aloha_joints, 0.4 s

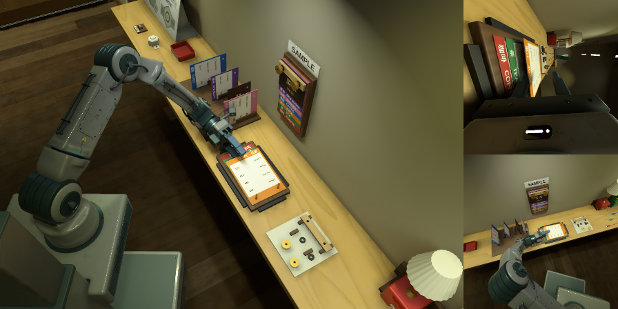R joints 22 60 -22 96 118 -71 -120, 315 -474 49, -74 -65 -20, -17 -11 98, 47. Torso joints 472. Base. Camera -407 -466 984, 61 2 -79, 1 -100 -1
[0.390, 1.043, -0.383, 1.670, 2.061, -1.233, -2.101, 0.43, 0.472, 0.000, 0.000, 0.000]

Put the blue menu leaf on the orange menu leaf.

[0.274, 0.980, -0.393, 1.830, 1.881, -1.102, -1.931, 0.23, 0.472, 0.000, 0.000, 0.000]
